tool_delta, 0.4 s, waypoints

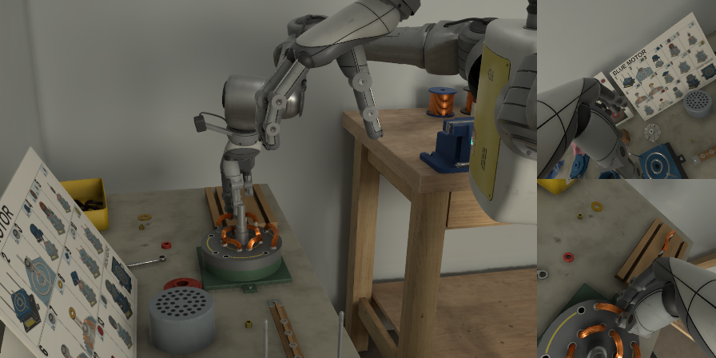R -61 483 1109, 9 91 -39, -20 40 89, 3, tips 17 40 134, 25 60 135, 6 59 136, -11 47 60. L 59 191 669, 0 100 0, 97 0 24, 104, tips 9 10 133, 25 -112 135, 6 -113 135, -11 -113 131. Base. Camera 566, 0 35 94, 100 0 0

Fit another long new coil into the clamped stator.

R500504508500500500497t500501500i500499499m500500500r500500500 L500500500500500500500 B500500500
